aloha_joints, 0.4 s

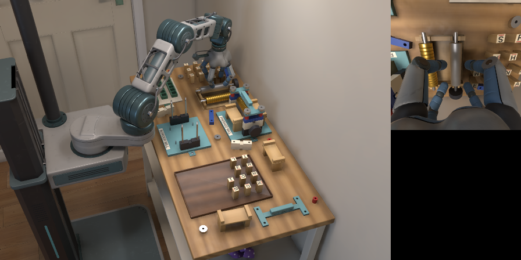R joints 19 -54 45 69 -5 64 -4, 611 246 74, 0 5 -100, 72 70 3, 61, tips 0 -40 158, 40 0 157, 0 40 157, -40 0 158. Torso joints 589. Base. Camera 73 -1135 1141, 23 70 -68, 95 -31 0
[0.334, -0.950, 0.794, 1.196, -0.091, 1.123, -0.073, 0.38, 0.000, -0.040, 0.158, 0.040, 0.000, 0.157, 0.000, 0.040, 0.157, -0.040, 0.000, 0.158, 0.589, 0.000, 0.000, 0.000]

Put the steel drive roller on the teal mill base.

[0.335, -0.950, 0.807, 1.199, -0.087, 1.106, -0.075, 0.38, 0.000, -0.040, 0.158, 0.040, 0.000, 0.157, 0.000, 0.040, 0.157, -0.040, 0.000, 0.157, 0.589, 0.000, 0.000, 0.000]
